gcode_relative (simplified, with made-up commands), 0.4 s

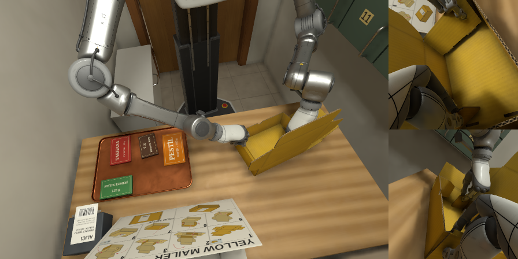R 506 -39 54, 8 27 -96, 23 93 28, 9, tips 16 37 133, 18 73 134, 7 50 66, -11 47 60. L 574 180 60, 22 31 -92, -43 88 20, 0, tips 17 -42 133, 18 -55 135, 7 -48 68, -11 -47 60. Base. Camera 807 -281 751, -52 11 -85, 32 94 -7

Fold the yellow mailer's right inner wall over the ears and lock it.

T1 G91 G1 X-0.2 Y2.9 Z-1.9 A-7.8 B2.3 C0.1 S0.0
